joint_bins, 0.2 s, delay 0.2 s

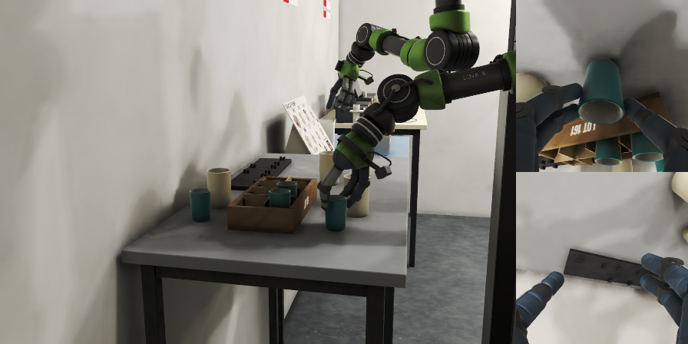R joints 64 -17 121 14 -62 -162, 303 -498 193, 39 15 -91, -27 96 4, 77, tips 0 -48 146, 12 47 147, -12 46 147. L joints -11 -31 108 -30 -38 -102, 355 167 63, 26 -31 -91, 76 65 0, 39, tips 0 28 146, 12 -27 147, -12 -28 147. Torso joints 832. Base. Camera 452 1235 355, 6 -98 -21, -100 -5 -2

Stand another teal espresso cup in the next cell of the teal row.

128 128 128 128 128 128 157 128 128 128 128 128 128 128 128 128 125 126 139 132 121 124 45 128 128 128 128 129 128 128 129 129 128 128 128 128
